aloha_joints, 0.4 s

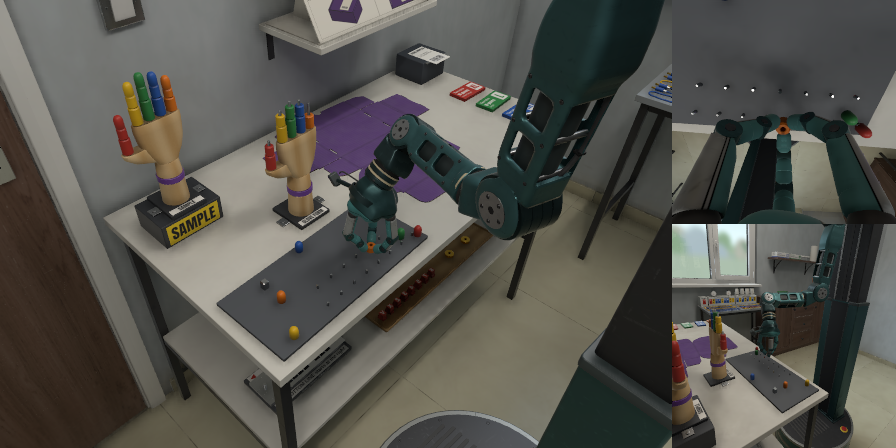R joints 16 0 88 40 -86 91, 388 -14 62, 1 0 -100, -33 -94 0, 12, tips 0 -14 151, 11 7 151, -13 8 152. Torso joints 805. Base. Camera -147 542 790, 57 -49 -66, -66 -75 -1
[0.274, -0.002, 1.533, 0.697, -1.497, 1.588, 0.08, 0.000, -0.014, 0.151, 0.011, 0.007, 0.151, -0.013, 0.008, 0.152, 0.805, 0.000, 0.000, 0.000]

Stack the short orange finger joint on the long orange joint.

[0.250, 0.135, 1.684, 0.671, -1.610, 1.912, 0.00, 0.000, -0.004, 0.146, -0.003, -0.001, 0.143, 0.001, -0.001, 0.143, 0.805, 0.000, 0.000, 0.000]
